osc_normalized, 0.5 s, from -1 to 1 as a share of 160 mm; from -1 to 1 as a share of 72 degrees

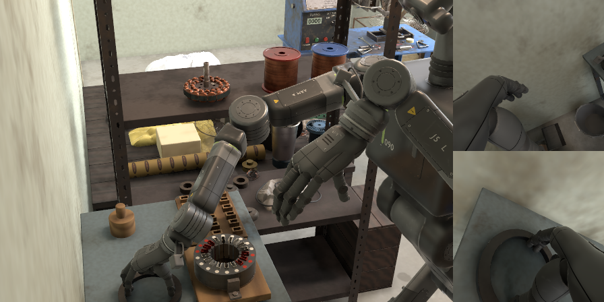R 640 -98 7, 0 0 -100, 90 -43 0, 84, tips 15 -3 125, 24 97 126, 6 96 125, -10 40 66, -21 39 59. L 424 240 431, 0 0 -100, -100 0 0, 96, tips 15 12 123, 21 -106 124, 4 -106 125, -13 -107 122, -28 -104 102. Camera 806 901 964, -29 -81 -50, -94 34 0

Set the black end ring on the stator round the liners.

[-0.021, 0.008, -0.003, 0.000, 0.000, 0.000, -1.00, 0.005, -0.068, -0.022, -0.001, 0.042, -0.010, 0.001, 0.064, -0.005, 0.000, 0.000, 0.000, 0.000, 0.000, 0.000, 0.000, 0.000, 0.000, 0.000, 0.000, 0.000, -1.00, 0.000, 0.000, 0.000, 0.000, 0.000, 0.000, 0.000, 0.000, 0.000, 0.000, 0.000, 0.000, 0.000, 0.000, 0.000]
